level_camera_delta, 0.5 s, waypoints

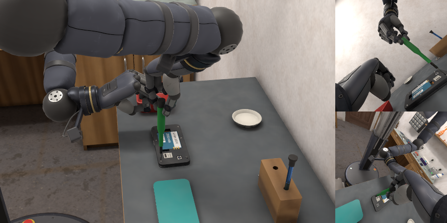R -13 465 710, -3 100 4, -72 -5 69, 1, tips 15 37 124, 15 62 125, 7 45 63, -10 43 56, -22 42 51. L -18 528 823, 85 49 20, -51 86 5, 0, tips 21 -44 81, 17 -48 124, 6 -44 74, -10 -40 66, -23 -38 60. Base. Camera 1489, 0 56 83, 100 1 0

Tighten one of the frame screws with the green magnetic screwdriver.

R498504497500562501499t503518493i503481493m500500500r500499500l501499501 L500500499500500500500t500500500i500500501m500500501r500500500l500500500 B500500500
